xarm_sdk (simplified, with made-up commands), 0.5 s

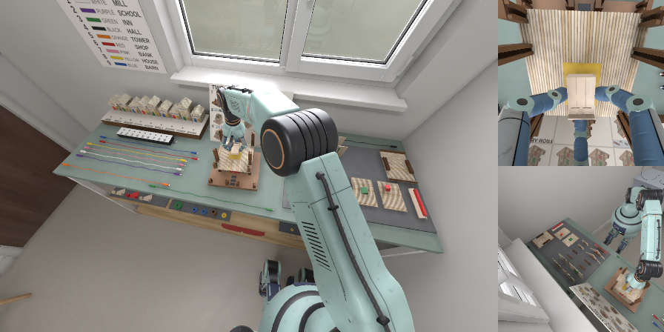R 509 385 889, 1 0 -100, 40 92 0, 37, tips 0 -27 147, 24 13 146, -22 12 145. Base. Camera 43 224 1478, 53 11 -84, 21 -98 0
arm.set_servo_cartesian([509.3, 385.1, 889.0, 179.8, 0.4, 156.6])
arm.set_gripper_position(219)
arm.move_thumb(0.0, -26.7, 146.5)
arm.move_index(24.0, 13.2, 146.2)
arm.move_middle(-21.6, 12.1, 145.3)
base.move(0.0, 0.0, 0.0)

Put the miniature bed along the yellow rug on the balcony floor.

arm.set_servo_cartesian([512.0, 385.6, 866.8, 179.1, -0.1, 154.8])
arm.set_gripper_position(128)
arm.move_thumb(0.0, -21.4, 144.4)
arm.move_index(17.6, 7.2, 143.7)
arm.move_middle(-19.5, 11.1, 145.3)
base.move(0.1, 0.1, 0.0)
